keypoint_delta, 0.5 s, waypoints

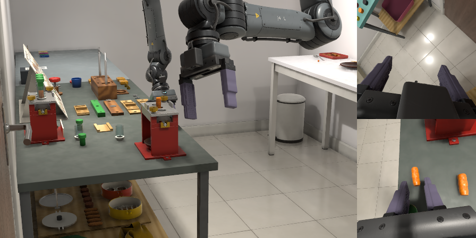R -35 554 1973, 26 71 -66, -93 0 -37, 32. L 61 265 1031, 9 88 -46, -72 37 58, 94. Base. Camera 593, 0 27 96, 100 0 0

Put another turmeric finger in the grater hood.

R508520482 L500500499 B500500500
